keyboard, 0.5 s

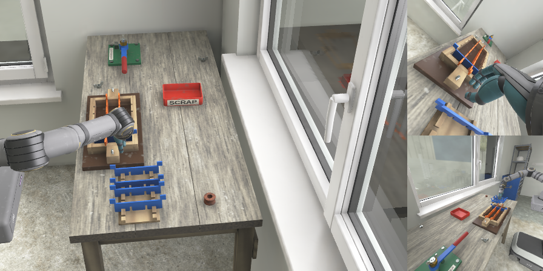R -249 1057 1347, -3 100 6, -7 -6 100, 18, tips 13 24 104, 20 55 105, 6 55 105. Base. Camera 1151, 1 60 80, 100 -1 0

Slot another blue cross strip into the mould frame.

> d38 s106 i1 q2 l1 x1
